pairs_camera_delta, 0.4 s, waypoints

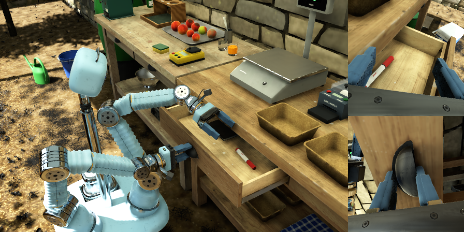R 58 143 1379, 88 -28 39, 4 85 53, 34. L 194 52 1296, 71 61 -35, -67 43 -61, 94. Camera 906, -6 -84 -53

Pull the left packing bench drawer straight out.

R: position x=-81 y=+22 z=-40 rotation rx=+0.5 ry=+0.6 rz=-0.7 grip=-33 | L: position x=-1 y=+0 z=+0 rotation rx=+0.0 ry=+0.0 rz=-0.1
